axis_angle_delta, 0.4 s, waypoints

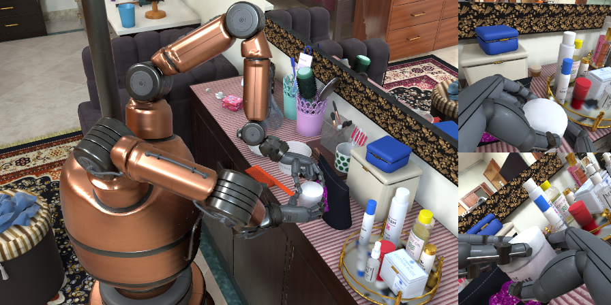R 512 25 118, 44 90 -1, 90 -44 -6, 49, tips 13 9 105, 17 70 106, 3 70 105, -11 72 102. L 508 19 159, 37 -67 -65, -87 -49 0, 37, tips 11 -5 105, 13 -73 106, 5 -38 52, -9 -36 46. Camera 438 -1014 979, -12 81 -57, 99 14 -1

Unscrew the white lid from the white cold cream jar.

right position: 0.0 -0.1 0.0; rotation: 0.31 0.86 -0.41 0.1; gripper: 3.3; thumb: 0.1 2.7 -0.6; index: 0.0 -1.3 -0.2; middle: 0.1 -1.1 -0.2; ring: 0.0 -0.6 -0.1
left position: 0.0 0.1 0.1; rotation: 0.58 -0.82 0.03 0.1; gripper: 4.5; thumb: 0.0 0.5 0.0; index: 0.0 -0.6 0.0; middle: 0.0 0.0 0.0; ring: 0.0 0.0 0.0
